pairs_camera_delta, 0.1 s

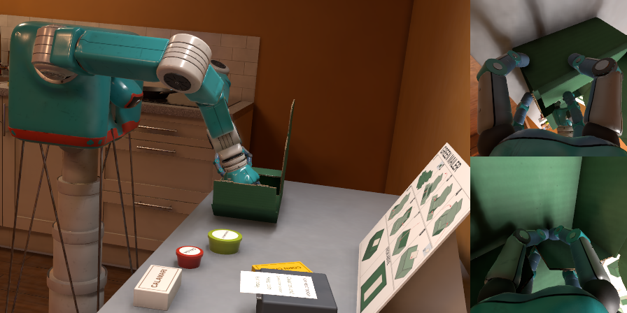R 54 144 1356, 39 91 12, 53 -11 -84, 3, tips 0 -7 122, 7 0 122, 0 10 122, -8 0 123. L 6 44 1568, 32 90 -29, 85 -14 50, 72, tips 0 42 123, 41 0 123, 0 -43 123, -41 0 124. Base. Camera 433, 9 -97 -21

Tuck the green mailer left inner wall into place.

R: position x=-1 y=+11 z=+2 rotation rx=-0.1 ry=-0.6 rz=+0.9 grip=-3 thumb thumb_x=+0 thumb_y=+8 thumb_z=-5 index index_x=-11 index_y=+0 index_z=-7 middle middle_x=-1 middle_y=-13 middle_z=-6 ring ring_x=+12 ring_y=+0 ring_z=-7 | L: position x=+4 y=+2 z=-1 rotation rx=+0.2 ry=-0.2 rz=+0.0 grip=-3 thumb thumb_x=+0 thumb_y=+0 thumb_z=+0 index index_x=+0 index_y=+0 index_z=+0 middle middle_x=+0 middle_y=+4 middle_z=+0 ring ring_x=-1 ring_y=+0 ring_z=-1 | base forward=+0 left=+0 turn_left=+0.0
